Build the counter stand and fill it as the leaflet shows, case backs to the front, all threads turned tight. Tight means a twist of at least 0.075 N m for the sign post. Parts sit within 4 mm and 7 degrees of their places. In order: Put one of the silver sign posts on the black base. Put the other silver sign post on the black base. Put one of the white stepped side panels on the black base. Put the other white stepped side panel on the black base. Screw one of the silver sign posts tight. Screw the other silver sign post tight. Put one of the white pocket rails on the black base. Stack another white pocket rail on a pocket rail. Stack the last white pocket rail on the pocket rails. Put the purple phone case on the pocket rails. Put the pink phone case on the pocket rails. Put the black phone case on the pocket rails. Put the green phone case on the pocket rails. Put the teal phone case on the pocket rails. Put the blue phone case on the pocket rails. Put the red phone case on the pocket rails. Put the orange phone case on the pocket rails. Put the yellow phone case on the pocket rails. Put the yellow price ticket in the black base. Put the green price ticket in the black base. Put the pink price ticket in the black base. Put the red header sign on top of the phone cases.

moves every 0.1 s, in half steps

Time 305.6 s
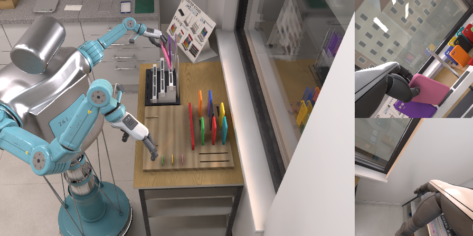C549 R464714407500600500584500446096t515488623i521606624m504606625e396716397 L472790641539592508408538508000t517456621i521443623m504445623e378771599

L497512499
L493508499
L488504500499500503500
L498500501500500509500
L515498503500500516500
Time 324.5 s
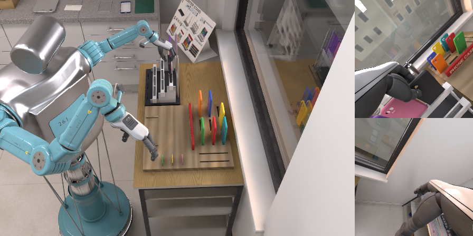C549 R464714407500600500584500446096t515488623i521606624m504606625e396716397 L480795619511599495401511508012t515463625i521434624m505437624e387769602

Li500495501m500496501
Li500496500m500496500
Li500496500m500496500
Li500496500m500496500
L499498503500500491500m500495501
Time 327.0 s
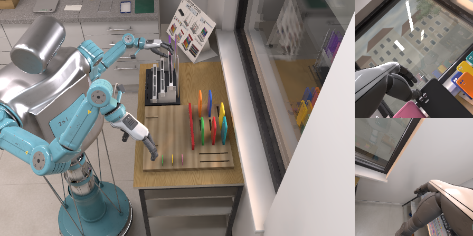C549 R464714407500600500584500446096t515488623i521606624m504606625e396716397 L480787619568573497427568508021t515462625i521425625m504426625e380788580

hold
hold
hold
hold
L501492481499506507500t500512500i500507500m500506500
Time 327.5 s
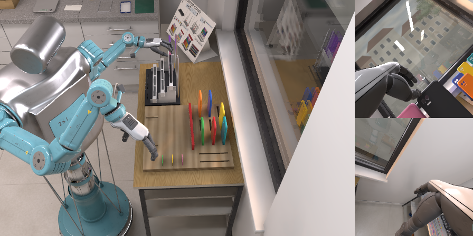C549 R464714407500600500584500446096t515488623i521606624m504606625e396716397 L480785619568573497427568508021t515462625i521425625m504426625e379788580

L504484459499512514500
L506484437499518523500
L508492424499522528500
L512500418500524532500
L519506414500524532500t500501500
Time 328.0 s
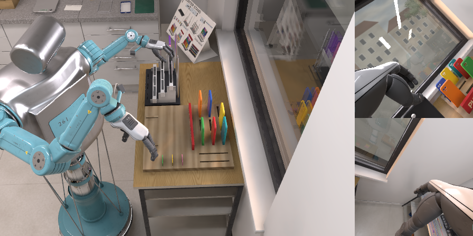C549 R463714407500600500584500446096t515488623i521606624m504606625e396716397 L481783605553584488418555518026t515473625i521432625m504432625e378781589

L533518411499520530500
L545532408499516528500
L554540408500510525500
L558542411501506522500
L558542411503504521500
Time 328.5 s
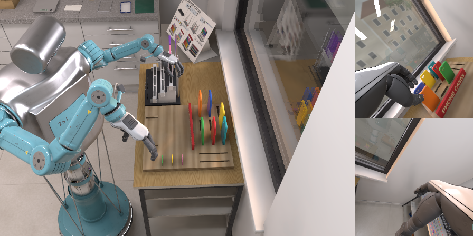C549 R464714407500600500584500446096t515488623i521606624m504606625e396716397 L491791581528594482410532531027t515474625i521432625m504432625e392777596

L556544412504500519500
L556544412504496516500
L558544411503494514500
L558544411505490513500
L557544409506486510500e581522453
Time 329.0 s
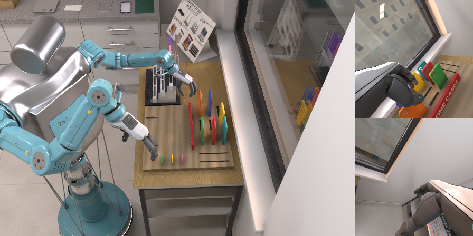C549 R464714407500600500584500446096t515488623i521606624m504606625e396716397 L507804556511598486405515528027t515474625i521432625m504432625e414779594

L555544410507482508500e576530435
L554546408507478505500
L554546408511476503500
L552544412511476503500
L542534427510478501500
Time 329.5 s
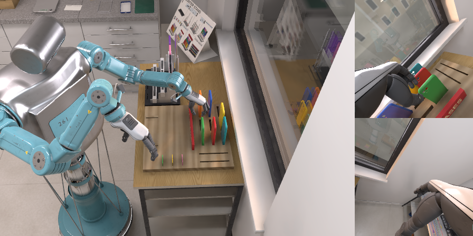C549 R464714407500600500584500446096t515488623i521606624m504606625e396716397 L522816533507600496401507510027t515474625i521432625m504432625e433786573

L530524447506484499500
L516514471503492498500
hold
L500500500500500500500
hold
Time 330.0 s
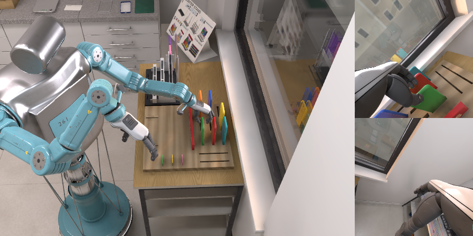C549 R464714407500600500584500446096t515488623i521606624m504606625e396716397 L526819526507600500400507503027t515474625i521432625m504432625e437788564

hold
hold
hold
L497514499
L495526498
L493532499
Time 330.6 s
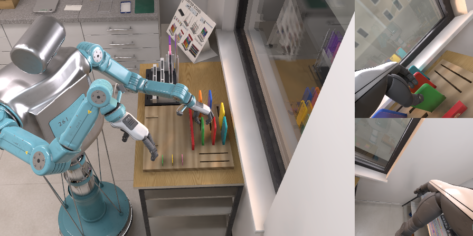C549 R464714407500600500584500446096t515488623i521606624m504606625e396716397 L525821526507600500400507503027t515474625i521432625m504432625e436788564

L493532499
L493530499
L494528501
L497518502
hold
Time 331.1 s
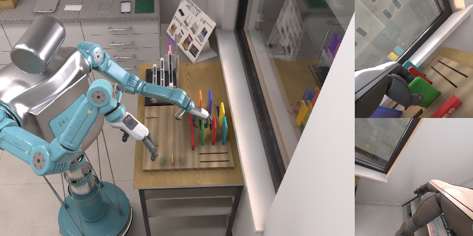C549 R464714407500600500584500446096t515488623i521606624m504606625e396716397 L524829526507600500400507503027t515474625i521432625m504432625e433790564

hold
Lt500494500i501503500m499503500
Lt501490498i501506498
Lt501489498m499503501
Lt501490497i501506498m500504500
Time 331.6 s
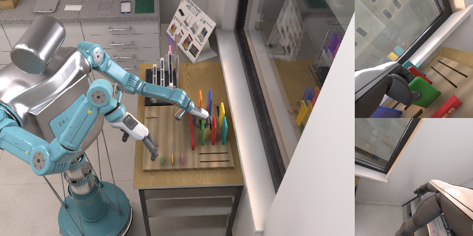C549 R464714407500600500584500446096t515488623i521606624m504606625e396716397 L524828526507600500400507503013t516464623i522438623m503435626e433790564

Lt501490497i500506498m500504499
Lt501491498i500506498m501505499
Lt501493498i499506498m500505499
Lt501493498i499506498m500504499
Lt501492497m500505499
